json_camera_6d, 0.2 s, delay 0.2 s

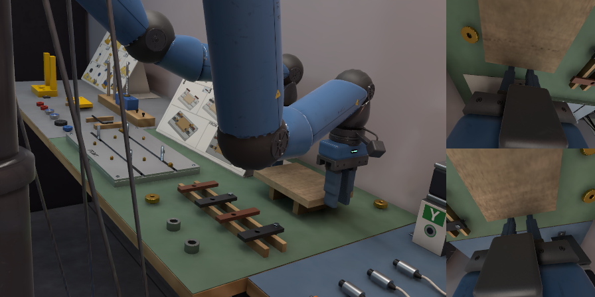R 230 102 954, -6 96 28, 83 -11 55, 25. L 114 38 1115, -11 93 35, -83 11 -55, 26. Base. Camera 429, 8 -95 -31
{"right": {"position": [0.230, 0.102, 0.954], "rotation": [-0.553, -0.269, 0.789, 0.831, -0.107, 0.546], "gripper": 0.025}, "left": {"position": [0.114, 0.038, 1.115], "rotation": [0.554, 0.344, -0.758, -0.826, 0.110, -0.553], "gripper": 0.026}, "base": [0.000, 0.000, 0.000]}

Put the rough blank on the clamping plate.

{"right": {"position": [0.181, 0.075, 0.932], "rotation": [-0.573, -0.280, 0.770, 0.817, -0.120, 0.564], "gripper": 0.025}, "left": {"position": [0.068, 0.015, 1.082], "rotation": [0.573, 0.329, -0.750, -0.814, 0.120, -0.569], "gripper": 0.026}, "base": [0.000, 0.000, 0.000]}
